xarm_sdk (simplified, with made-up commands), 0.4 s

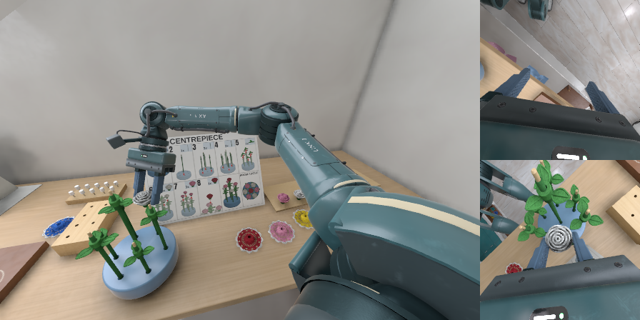R 485 -95 190, -25 43 -87, 87 49 -1, 44. L 338 331 189, 0 0 -100, 0 100 0, 110. Base. Head -43 30. Camera 96 -61 477, 64 -59 -50, -68 -73 0
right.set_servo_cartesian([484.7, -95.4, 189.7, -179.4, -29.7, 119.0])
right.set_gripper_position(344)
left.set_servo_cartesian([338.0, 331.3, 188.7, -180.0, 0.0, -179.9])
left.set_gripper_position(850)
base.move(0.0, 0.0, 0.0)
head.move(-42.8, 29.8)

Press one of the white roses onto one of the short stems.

right.set_servo_cartesian([485.4, -95.8, 183.3, -179.4, -29.7, 119.0])
right.set_gripper_position(267)
base.move(0.0, 0.1, 0.0)
head.move(-42.7, 29.8)
